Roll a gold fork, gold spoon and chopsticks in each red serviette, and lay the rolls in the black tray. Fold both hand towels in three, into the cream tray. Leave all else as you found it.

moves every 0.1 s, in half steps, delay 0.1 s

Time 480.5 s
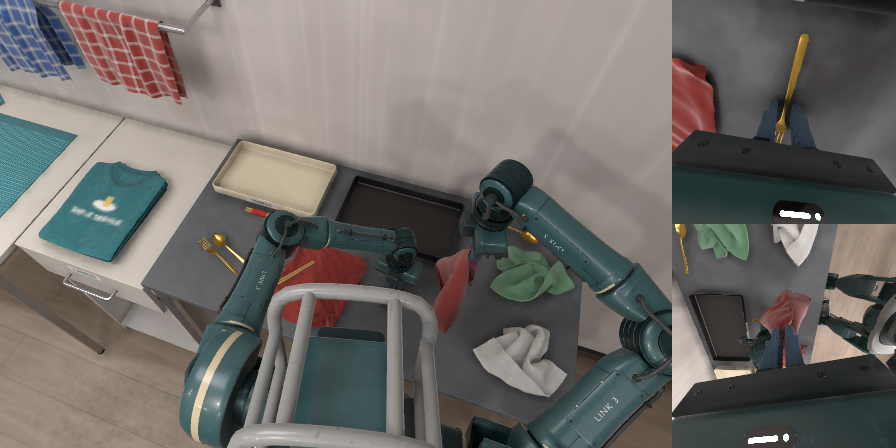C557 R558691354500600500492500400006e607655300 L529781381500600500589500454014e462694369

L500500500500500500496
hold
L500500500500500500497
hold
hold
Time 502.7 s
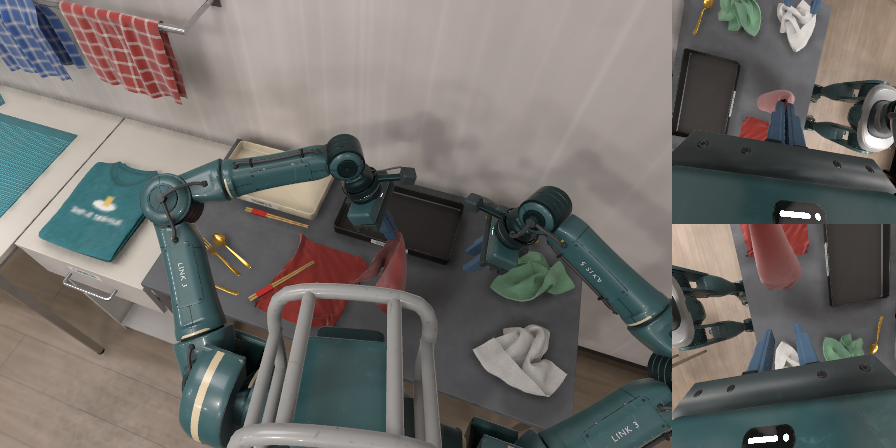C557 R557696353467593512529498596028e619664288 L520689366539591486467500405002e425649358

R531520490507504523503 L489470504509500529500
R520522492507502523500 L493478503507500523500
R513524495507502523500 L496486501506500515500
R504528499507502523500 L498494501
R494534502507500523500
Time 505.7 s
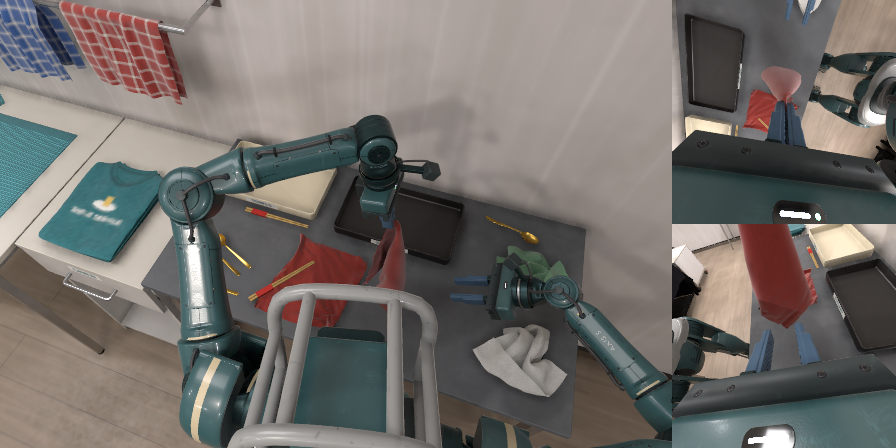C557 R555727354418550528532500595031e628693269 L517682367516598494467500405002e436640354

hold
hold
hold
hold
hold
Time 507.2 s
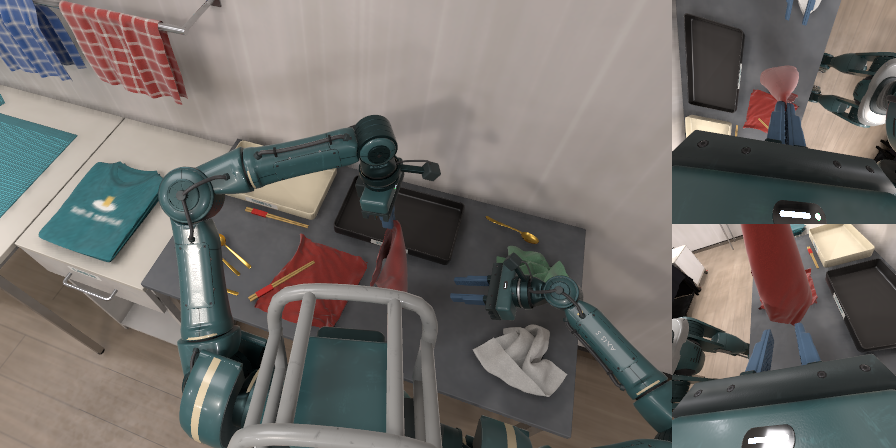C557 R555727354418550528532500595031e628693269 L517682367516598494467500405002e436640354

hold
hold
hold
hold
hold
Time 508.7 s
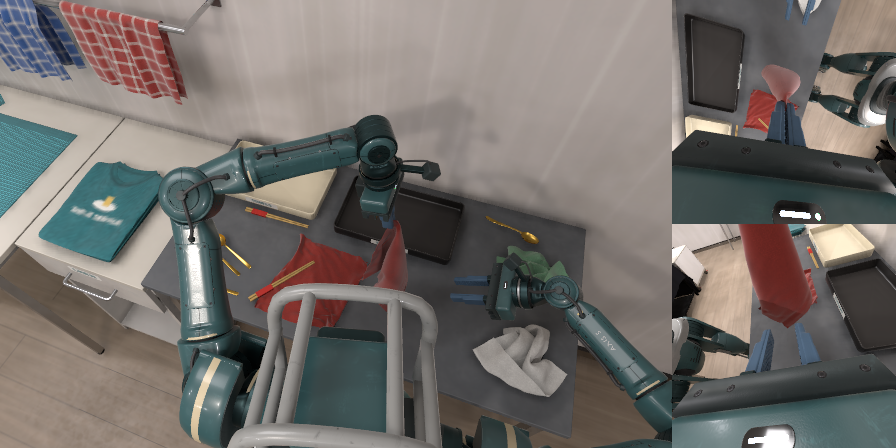C557 R555727354418550528532500595031e628693269 L517682367516598494467500405002e436640354

hold
hold
hold
hold
R500502500 L500500500499486503500
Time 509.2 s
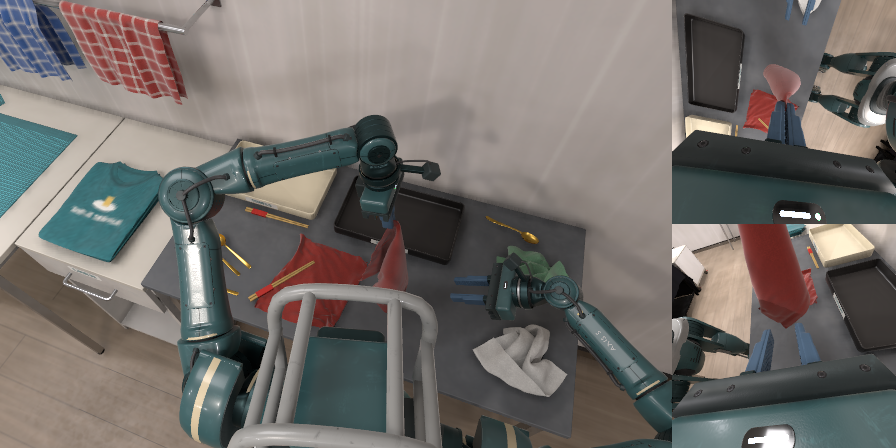C557 R555727354418550528532500595031e628693269 L517682367516598494467500405002e436640354

R498502501 L500500500495472504500
R498504501 L502500499495466504500
R496504501 L502500499495466504500e505486490
R496504501 L502500499495466504500
R496504501 L500500500495464504500
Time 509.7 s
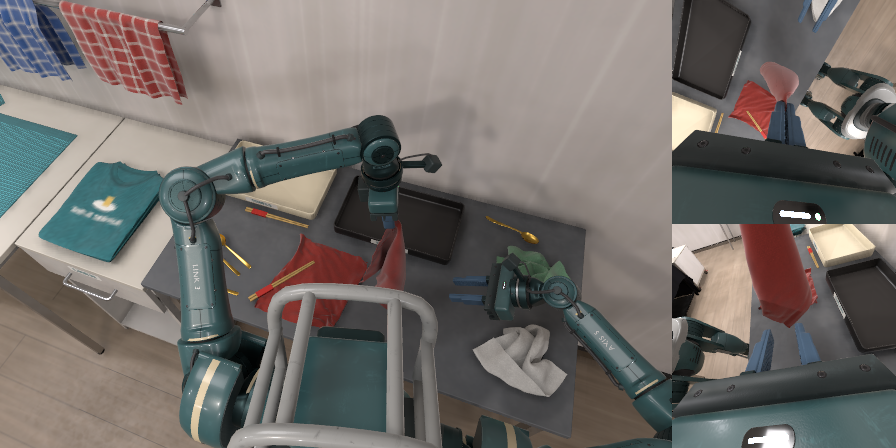C557 R554728354418550528532500595031e628693270 L518682367514599495497495400002e437637352

R496504501 L500500500495464504500
R496504501 L502500499497464503500
R496504501 L502500499497464503500e508484486
R496504501 L502500499495464504500
R496506501 L502498499495464504500
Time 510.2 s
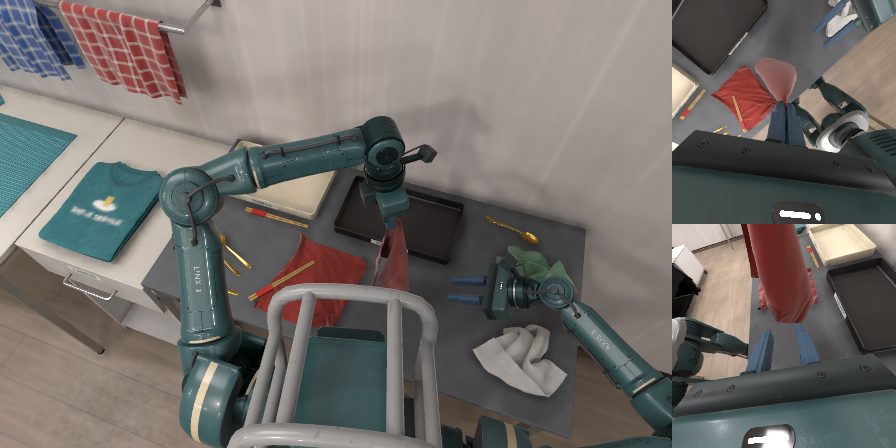C557 R553729355418550528532500595031e628694270 L518682367512599496528492404002e438635350

R494506502 L502500499498462505500
R494504502 L502500499498462505500
R496504500 L502500499497464503500
R496506501 L502500499497464503500e509486486
R494506502 L502500499498464505500
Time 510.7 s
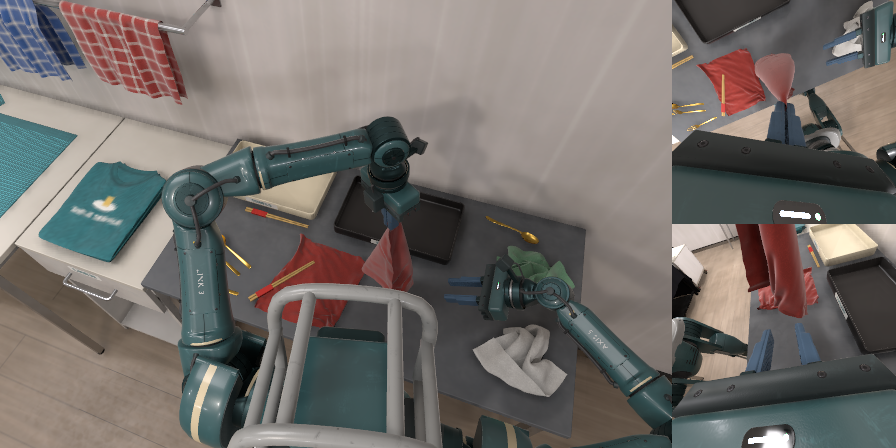C557 R552730355418550528532500595031e628694271 L518682367510599496559491420002e440632348

R496504501 L502498499498464505500e509494494
R496504501 L500500500500464504500e503502503
R494506502 L500500500499464503500
R494506502 L502500499497466503500
R496504501 L502500499497466503500e507498497
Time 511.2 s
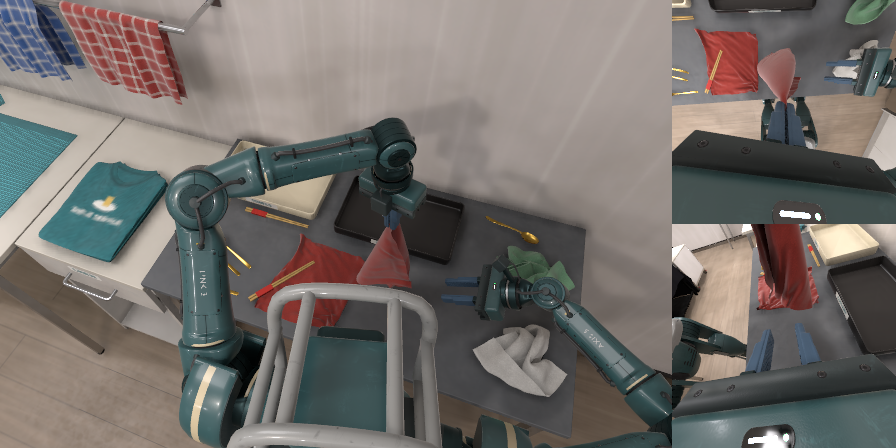C557 R551731356418550528532500595031e628695272 L519682367506600498583493445002e443630346

R496504501 L502500499500466504500e505504502
R494504502 L500500500500466504500
R494504502 L502500499499466503500
R496504501 L502500499501468502500
R498504501 L502500499501468504500e506498498
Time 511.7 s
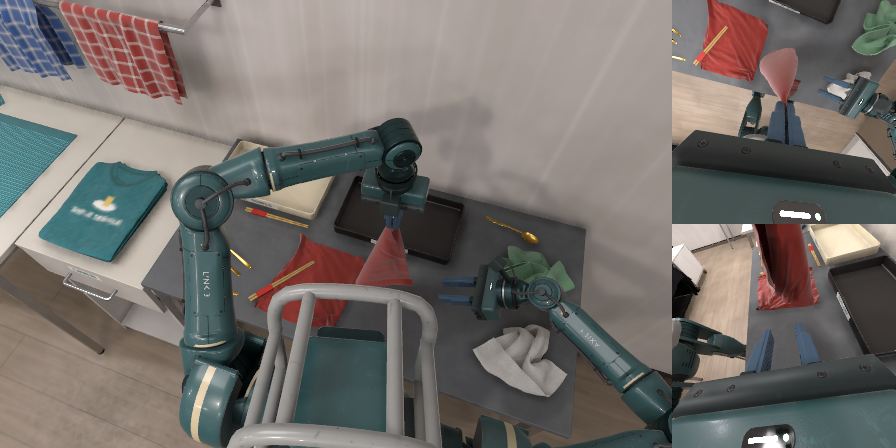C557 R549733356418550528532500595031e627695274 L519682366503600499597496477002e445630345

R497506499 L502500499500468504500
R496506501 L502500499499470503500
R496504501 L500500500501470502500
R496502501 L500500500501472502500
R496502501 L502500499501472502500e502506506
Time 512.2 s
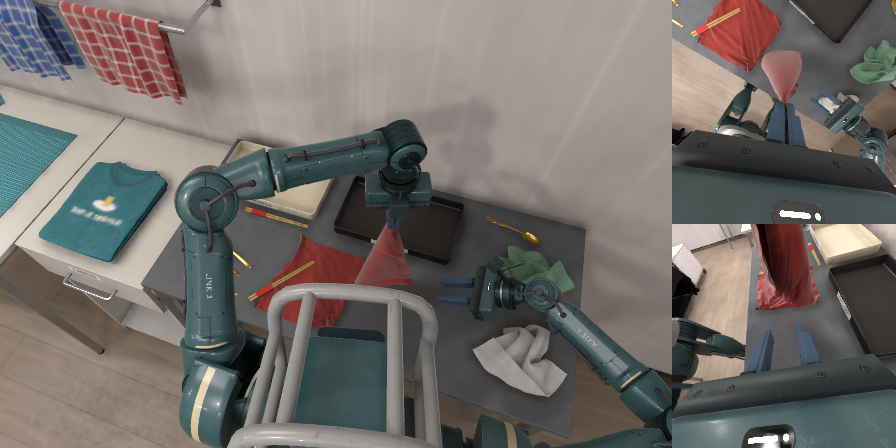C557 R549734356418550528532500595031e627696274 L519682366501600500600499503002e447629344

R498502501 L502500499501472502500
R498502501 L500500500500474500500e500504506
R497502499 L500498500500478500500
L500500500500486500500
hold
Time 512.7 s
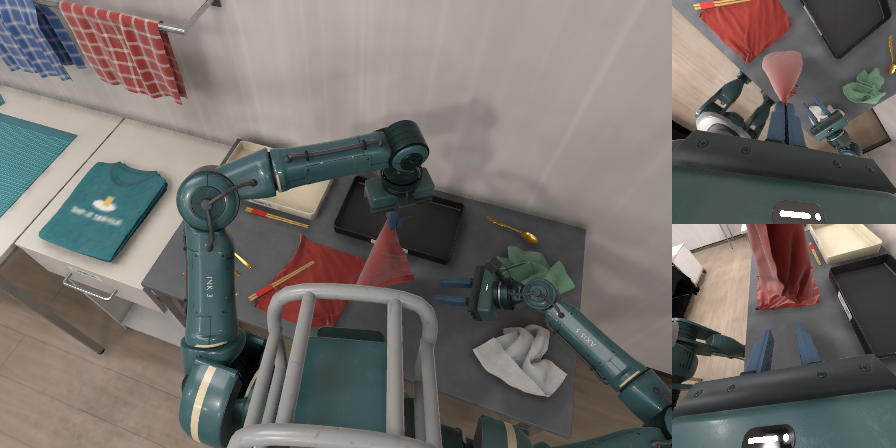C557 R548734356418550528532500595031e627696274 L520682366500600500597500526002e447630345

hold
hold
R494494500 L500500500500510500500
R487488501 L500500500500520500500
R483486500 L498500501500524500500
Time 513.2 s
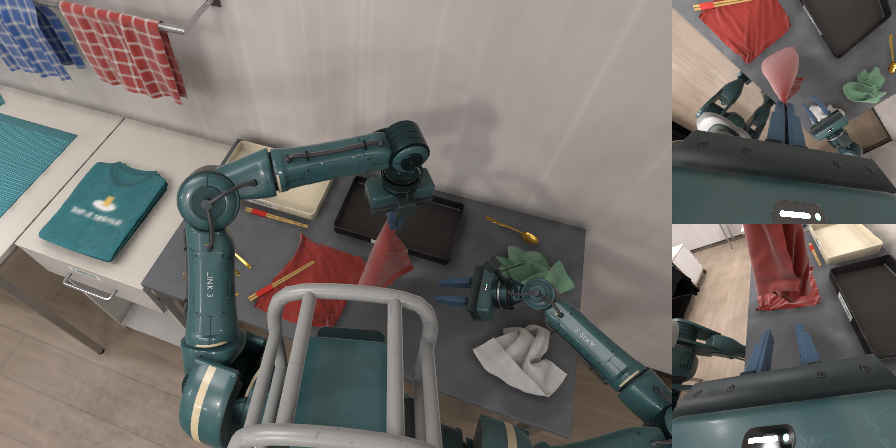C557 R546733356418550528532500595031e627696275 L520682366500600500598500520002e447630346

R481484501 L500500500500524500500
R481482501 L500500500501524502500
R480482499500500500503 L500500500501524502500
R480484499 L500500500500524500500
R481484501 L500500500500524500500e499502503
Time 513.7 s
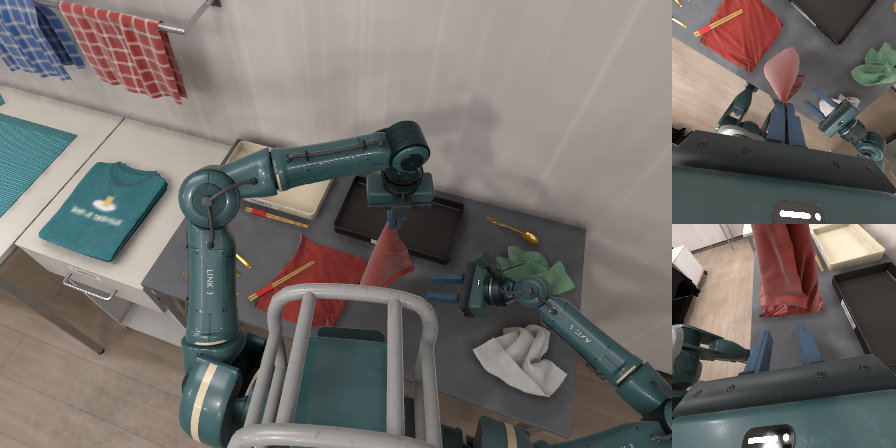C557 R542729356418550528532500595034e626694277 L520682366499600500600501499002e447632347

R483486500 L500500500500522500500
R488490498 L500500500500518500500
R494494500 L500500500500510500500
R498498501
hold
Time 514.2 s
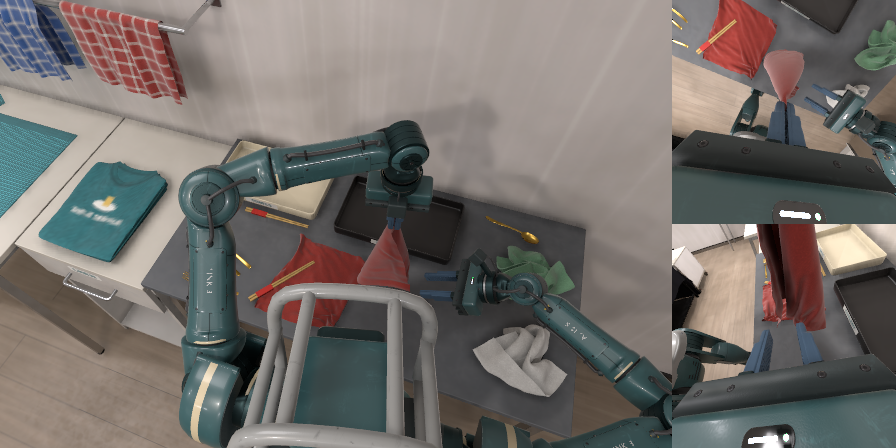C557 R538726356418550528532500595034e626692279 L520682366500600500599500484002e447633348

hold
hold
hold
hold
hold
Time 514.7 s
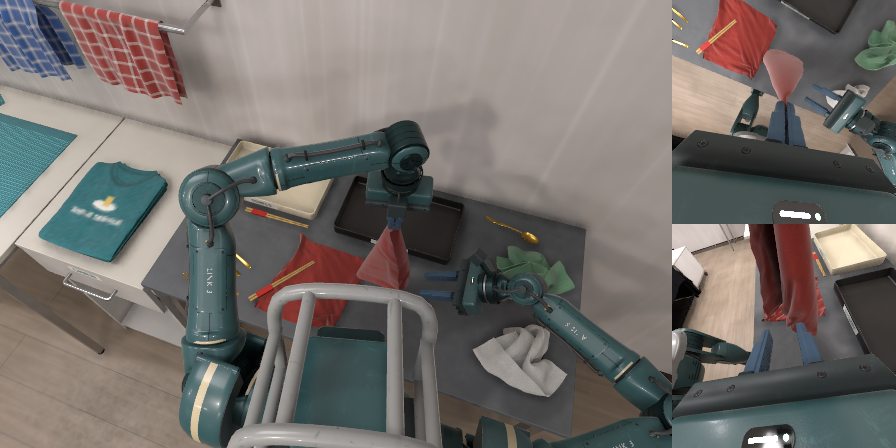C557 R539726356418550528532500595034e626693279 L520682366500600500599500484002e447633348

hold
hold
hold
hold
hold
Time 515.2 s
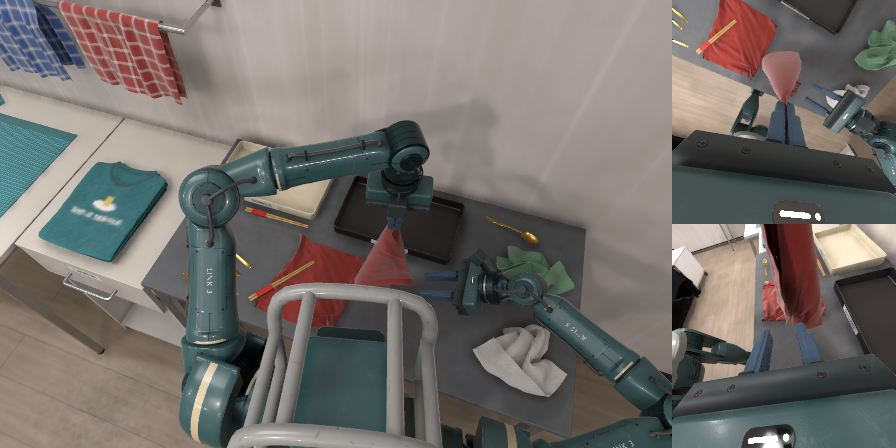C557 R539726356418550528532500595034e626693279 L520682366500600500599500484002e447633348

hold
hold
hold
hold
hold
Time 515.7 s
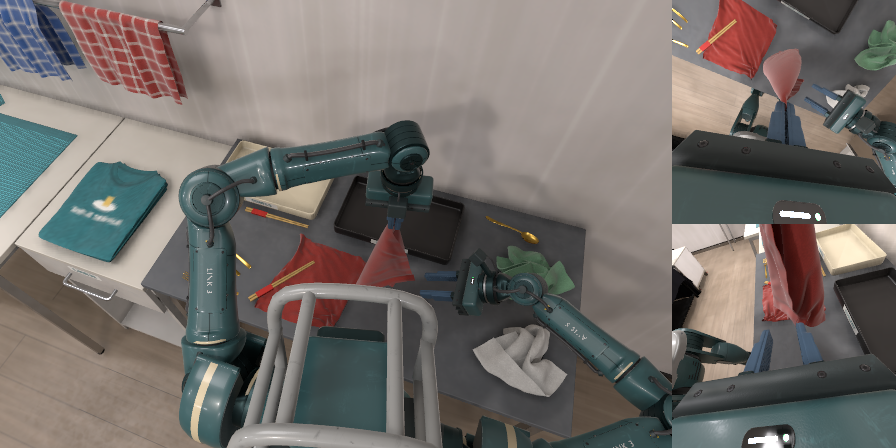C557 R539726356418550528532500595034e626693279 L520682366500600500599500484002e447633348

hold
hold
hold
hold
hold
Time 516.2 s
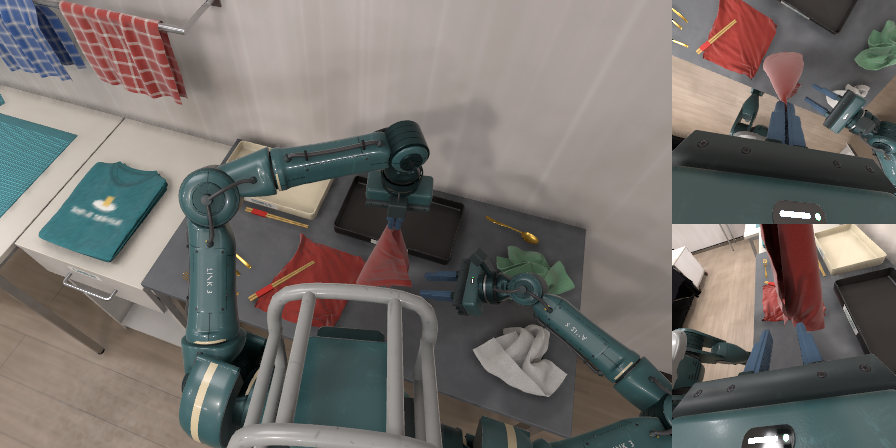C557 R539726356418550528532500595034e626693279 L520682366500600500599500484002e447633348

hold
hold
hold
hold
hold
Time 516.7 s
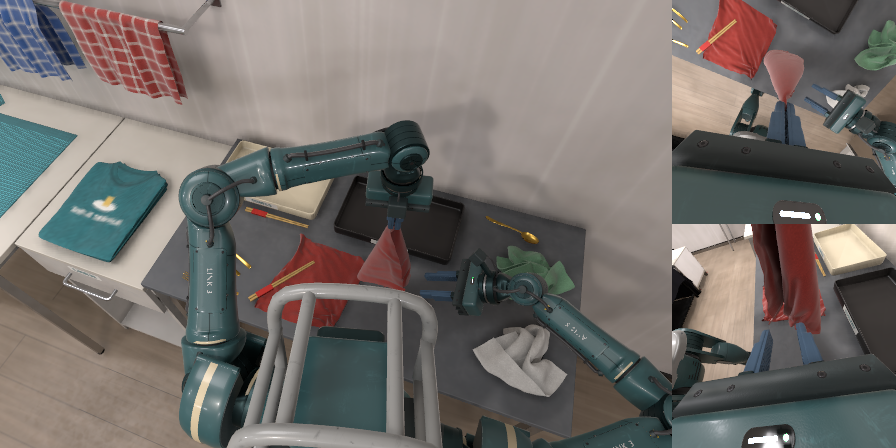C557 R539726356418550528532500595034e626693279 L520682366500600500599500484002e447633348

hold
hold
hold
hold
hold
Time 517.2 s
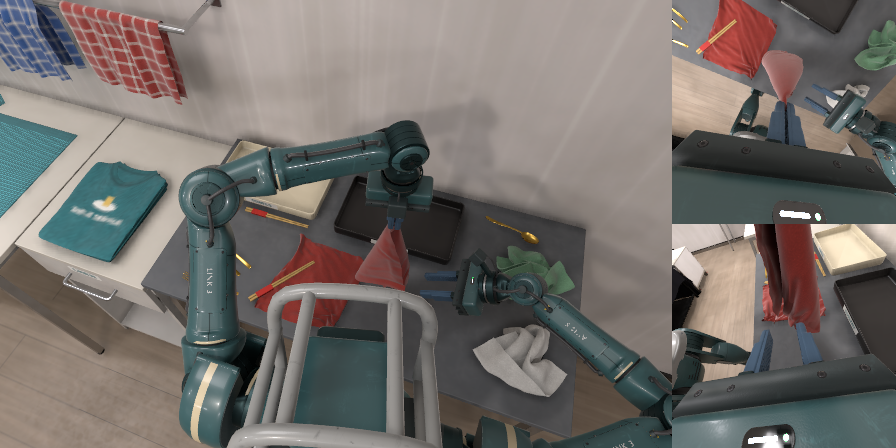C557 R539726356418550528532500595034e626693279 L520682366500600500599500484002e447633348

hold
hold
hold
hold
hold
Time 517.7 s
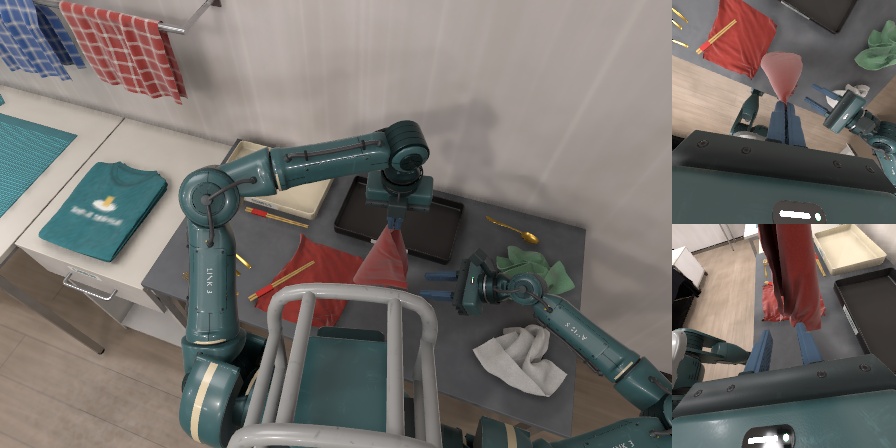C557 R539726356418550528532500595034e626693279 L520682366500600500599500484002e447633348

R498500501
R493504503
R484508504500500500497
R478510504
R474512504
